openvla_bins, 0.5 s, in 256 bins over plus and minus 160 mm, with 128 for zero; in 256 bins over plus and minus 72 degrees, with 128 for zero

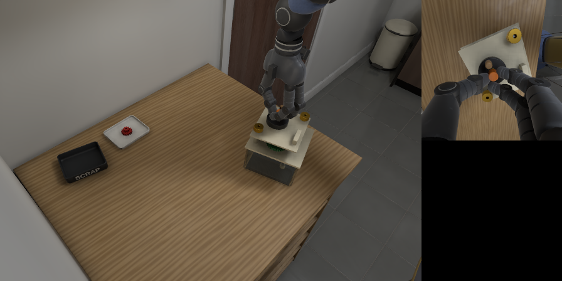R 175 -77 831, 2 71 70, 61 55 -57, 2, tips 0 -14 177, 15 17 179, -15 3 175. Base. Camera 754, 3 -67 -74

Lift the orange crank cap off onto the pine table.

128 120 115 134 125 131 0 128 127 128 128 129 129 128 129 129 128 128 128
